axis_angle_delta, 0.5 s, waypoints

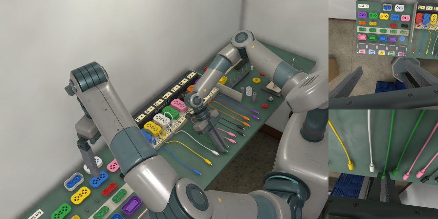R 380 -156 25, -63 14 -76, -22 -98 0, 11. L 524 379 522, 0 0 -100, 0 -100 0, 128. Base. Camera 68 801 1264, 38 -60 -70, -88 -48 -7

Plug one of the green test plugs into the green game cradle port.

right position: 9.9 -3.3 7.2; rotation: -0.20 -0.98 0.02 36.1; gripper: 0.0
left position: -0.1 0.0 0.0; rotation: 0.42 -0.91 0.00 0.1
base: 0.0 0.0 0.0
